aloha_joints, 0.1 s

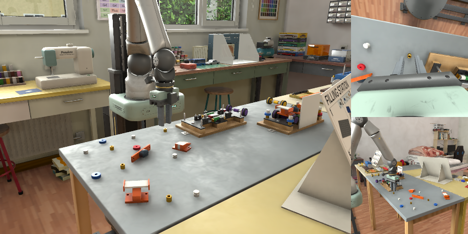R joints 37 19 25 134 -17 29 -14, 381 -90 41, 0 0 -100, -26 97 0, 29. Torso joints 464. Camera 1189 -623 373, -77 56 -31, 58 81 0
[0.645, 0.339, 0.430, 2.346, -0.294, 0.506, -0.241, 0.26, 0.464]

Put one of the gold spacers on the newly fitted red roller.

[0.607, 0.388, 0.389, 2.355, -0.340, 0.449, -0.199, 0.26, 0.464]
